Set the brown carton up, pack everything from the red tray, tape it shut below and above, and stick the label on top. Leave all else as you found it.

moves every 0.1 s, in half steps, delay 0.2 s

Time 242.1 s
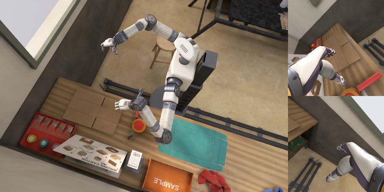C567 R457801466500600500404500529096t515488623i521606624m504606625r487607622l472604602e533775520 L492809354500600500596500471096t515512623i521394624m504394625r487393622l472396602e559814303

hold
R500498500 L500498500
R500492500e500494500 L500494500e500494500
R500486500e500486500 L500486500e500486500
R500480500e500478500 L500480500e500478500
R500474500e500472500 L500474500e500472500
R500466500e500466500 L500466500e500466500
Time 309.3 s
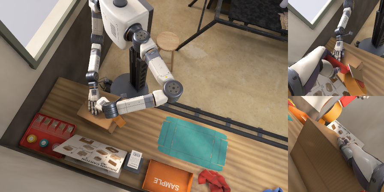C567 R442823359508588454512453413028t549606574i527645594m505653602r482644599l460623585e433787483 L468762336509600499571492430017t513471624i519440625m504438626r488450620l473444609e555706341

Ri500498503r500502495 Li499520491r500502499
Ri500500501m500499501r500503494
Rm500499501r500503494 L491498502i501522490
Rt500499501r501500500 L489498502
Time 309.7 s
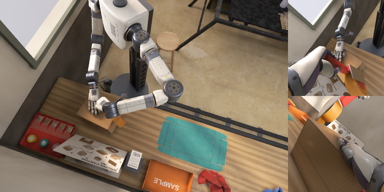C567 R442823359507588454512453412028t549606574i527644596m504654601r482646596l460623585e433787483 L468761336509600499571493430017t513471624i518440625m504438626r488450619l473444609e555706341

Rt501499501m501499501r500499503 L487498503r500499501
Rr500498504 L488498505t507460481i499520491
Rr500498503
Ri500498502
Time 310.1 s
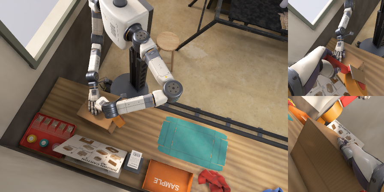C567 R442823359508588454512453412028t549606574i527644596m504654601r482647595l460623585e433787483 L467762337509600499571493430017t513471624i522441625m504438626r488450620l473444609e554706340

hold
hold
Ri500498503m501499502r500499501l501499501 L489488502
Rr500499502 L483480502504500502500
Rm501499503 L474472504502500499500
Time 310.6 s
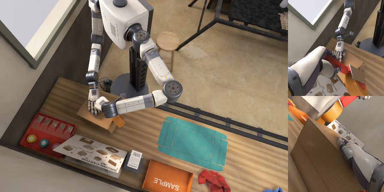C567 R442823359508588454512453412028t550606574i527644596m504654601r482646596l460623585e433787483 L467761337509600499571492430017t514471624i522441625m504438626r488449620l473444609e554706340

Ri500499502m500498503 L467468505499500496500
Ri500499501r500499501 L458472510495500491500
Ri499498502m500497503e500500500 L451482513494500490500t508459481i498519492m500516491r500499500e448486479
Rr500499501l500499500 L448492516494500487500
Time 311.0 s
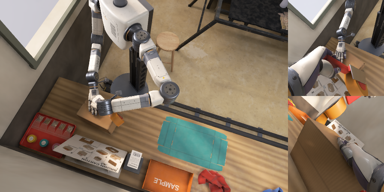C567 R442823359507588454512453413028t549606574i527644597m505654602r482645597l461623585e433787483 L462756337516599496570485430017t514471624i522441625m504438626r488449620l473444609e547706337

Ri500498502l499500500 L449496517494500487500
Ri500499500m500499501r500500499 L450504519494500487500i499520491m502516492r500502499
L449506520493500485500
Ri500499499r500500498 L449512520491500484500
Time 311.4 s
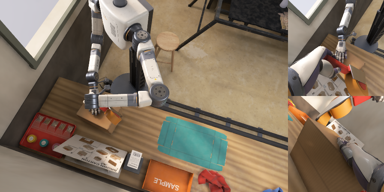C567 R442823359507588453512453413027t550605575i526643598m504653603r482644599l460623585e433787483 L453756341530595490567471432017t514472624i519441625m503438626r488448620l473444609e533703332

Ri500499499r500501498 L452516521491500484500i502522490
Ri500500499r500501498 L452516521492500488500
Ri500500498r500501497 L449510523495500494500i500521491m500516491r500499500
Rt501500500i500501497r500501496 L447504524497500497500i493512496m499518491e446496502
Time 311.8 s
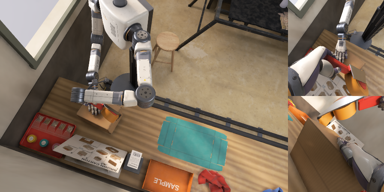C567 R442823359507588453512453413027t550605575i526643598m504653603r482644599l460623585e433787483 L444759345543589483562457434017t515472624i528442625m506438626r488450619l473444609e516702331

Ri501502496m500499500r500502495 L447502524e450496503
Ri501502495m500499500r500502495 L458504518t511459481i499519492r501502499e461496504
Rt502499500i501501496m500499501r500501497 L471504512
Ri500499500m500499501r500500501 L484502503
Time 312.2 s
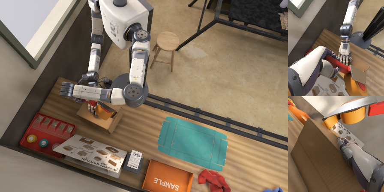C567 R442824359507588454512453412029t551605574i527645594m504654601r482646594l460623585e433787483 L434759350546587481560454435017t513471624i523441625m503437627r488449619l473444609e504701331

Rt502499500i500500501m500499501r500500502l501499501
Ri500501501m500498503 Lt511459480i497518492r500500501
Ri499499502m500499502r500498503
Ri499498504
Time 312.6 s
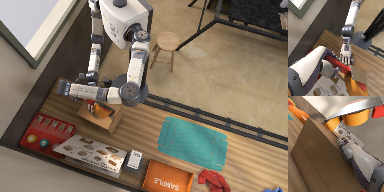C567 R442824359507589454512454412030t551605574i527645593m505655600r482647595l460624584e433787483 L432759351546587482560454435017t513471624i522441625m503437627r488450619l473444609e502701331

Rt501499500i500499501m499497504l500499502 L500496497497500497500i499520491r500499500
Ri500499501 L502486496492500488500m502518490r500498501
Rt501500500i500498503m499496504r500498502 L503474495488500476500
Rt501500500m499497503l500498502 L508466493484500469500t503461482i501524490m502513493r500501500
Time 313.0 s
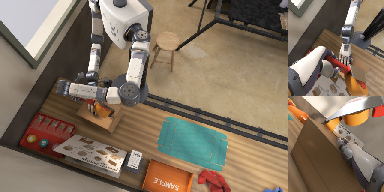C567 R441824359508589454512454412030t551605574i527645595m505654601r482646596l461624585e433787483 L432757350550584480558450436015t520470624i519439625m503441625r488449620l473444609e500700332

Rm499497503r500498503l500497503 L522468486486500475500t495464482i502526488m500510495r500501499
Ri499500500m499497504r500498503 L542470475493500485500t491464483m500508496
Ri500499500l499500500 L566476464500502497500t491463482i499525489r500499500e569488488
Rr500499502l499500500 L583480455505502509500t491462481r500501500e599494486
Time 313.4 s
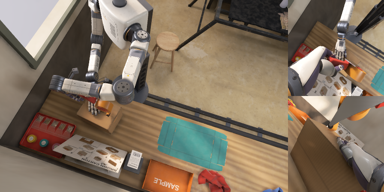C567 R442823359508588454513453412028t552605573i527644597m504653602r482645598l461622586e433787483 L438751348563573473549436441013t527469624i520439625m504444623r488449620l473444609e497696333

Rt500499501i500501499m500498502 L587486454506500513500e616506490
Rt500499501i500500501m500497503r500499501l500500499 L584488457507500515500i497521491e615508499
Ri500499501m500498502r500496504 L580502458512500516500i496519492m500512495r500499500e614512507
Rt500500501i500499500r500495505 L575518459511500519500m500513495r500497501
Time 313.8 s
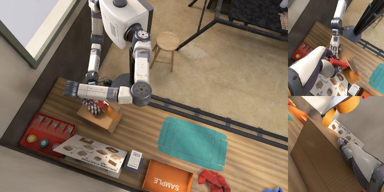C567 R442823359508588454512453413029t550605574i527645595m504653602r482645598l460623586e433787483 L456747339555580476555444438016t518471625i524441625m504440623r488450620l473444609e521697331

Rt501499501r499500500 L562532465510500518500i498520491r500498501
Rt500500501i500500499r499500499 L543542476509500516500i499522490r500501500
Ri501501499m500499501r500501498 L515550490508500512500
Ri501501498r500500498 L493546501506500510500
